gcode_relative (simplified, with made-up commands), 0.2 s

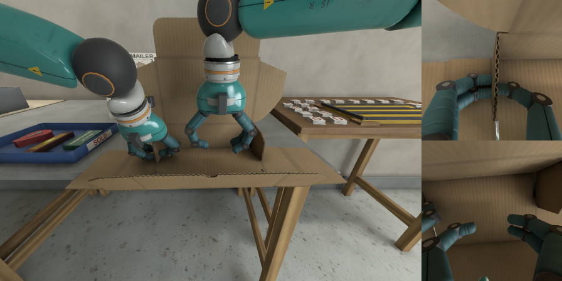R 500 -20 51, 13 -1 -99, 1 -100 1, 49, tips 0 -33 130, 12 32 131, -12 34 135. L 539 132 8, 49 -3 -87, -4 -100 1, 0, tips 0 10 126, 12 -6 130, -12 -6 128. Base. Head 0 26. Camera 195 0 219, 90 0 -44, 0 -100 0

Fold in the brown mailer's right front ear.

T1 G91 G1 X-25.8 Y-25.3 Z23.4 A0.1 B0.1 C0.9 S47.9
T1 M100 (middle) 0.0 -1.0 -2.1
